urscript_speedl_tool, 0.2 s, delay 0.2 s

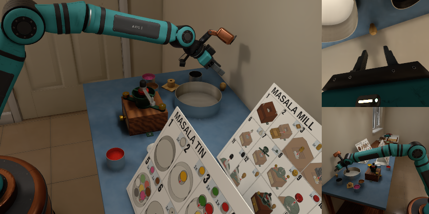R 246 639 1164, 73 67 10, -14 0 99, 46. Camera 747, 0 58 81, 100 -1 0

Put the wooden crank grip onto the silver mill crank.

speedl(in_tool([0.005, -0.001, 0.000, 0.00, 0.00, 0.00]), a=5)
rq_move(147)
